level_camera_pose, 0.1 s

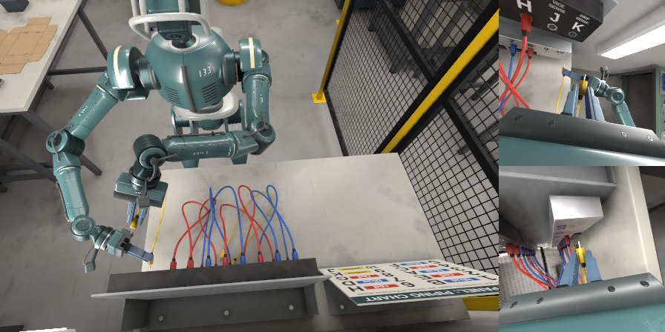R -338 807 132, 85 41 -33, -44 90 -3, 14. L -311 619 199, -38 79 -48, -92 -38 10, 14. Base. Camera 887, -2 87 49, 100 2 0
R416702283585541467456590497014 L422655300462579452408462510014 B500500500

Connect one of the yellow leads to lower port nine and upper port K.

R427702281585541467456590497000 L423657287466577446409458497000
